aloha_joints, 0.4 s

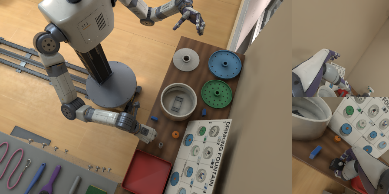R joints 38 23 -26 89 35 -77 3, 643 -175 35, 0 0 -100, 92 38 0, 17, tips 15 24 124, 16 70 125, 7 43 70, -10 40 62, -21 40 56. L joints 8 23 26 125 94 -51 33, 485 255 354, 29 -96 5, -86 -28 -42, 96, tips 15 12 123, 21 -106 124, 4 -106 125, -13 -107 122, -28 -104 102. Torso joints 705. Base. Camera 800 -304 1177, -26 22 -94, 73 69 -4
[0.144, 0.409, 0.459, 2.182, 1.636, -0.884, 0.580, 1.00, 0.015, 0.012, 0.123, 0.021, -0.106, 0.124, 0.004, -0.106, 0.125, -0.013, -0.107, 0.122, -0.028, -0.104, 0.102, 0.661, 0.399, -0.457, 1.555, 0.604, -1.345, 0.055, 0.18, 0.015, 0.024, 0.124, 0.016, 0.070, 0.125, 0.007, 0.043, 0.070, -0.010, 0.040, 0.062, -0.021, 0.040, 0.056, 0.705, 0.000, 0.000, 0.000]

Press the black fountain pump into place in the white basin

[0.143, 0.409, 0.460, 2.182, 1.637, -0.884, 0.579, 1.00, 0.015, 0.012, 0.123, 0.021, -0.106, 0.124, 0.004, -0.106, 0.125, -0.013, -0.107, 0.122, -0.028, -0.104, 0.102, 0.757, 0.391, -0.448, 1.606, 0.629, -1.480, 0.095, 0.02, 0.017, 0.043, 0.119, 0.018, 0.050, 0.120, 0.007, 0.043, 0.065, -0.010, 0.041, 0.058, -0.021, 0.040, 0.053, 0.705, 0.000, 0.000, 0.000]
